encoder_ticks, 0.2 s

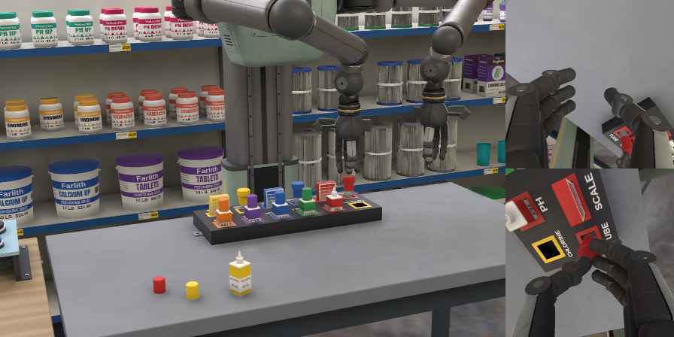R joints 83 -20 -114 104 -70 -11 50, 222 134 115, 1 1 -100, -95 30 0, 0, tips 0 -7 141, 23 9 145, 0 10 145, -23 8 145. L joints 95 80 -126 135 -66 -21 -85, 278 354 140, 1 0 -100, 71 -71 1, 36, tips 0 28 145, 23 -26 147, 0 -26 147, -23 -25 147. Torso joints 914. Base. Camera 1908 -711 608, -92 31 -25, 33 94 -3
2994,1820,752,3230,1253,1919,2622,0,0,-7,141,23,9,145,0,10,145,-23,8,145,3128,2961,615,3585,1292,1812,1084,36,0,28,145,23,-26,147,0,-26,147,-23,-25,147,914,0,0,2048

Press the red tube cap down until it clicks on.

2988,1819,744,3224,1258,1914,2618,8,0,-14,145,23,13,146,0,12,147,-23,12,147,3128,2961,615,3585,1292,1812,1084,36,0,28,145,23,-25,146,0,-26,146,-23,-25,146,914,0,0,2048
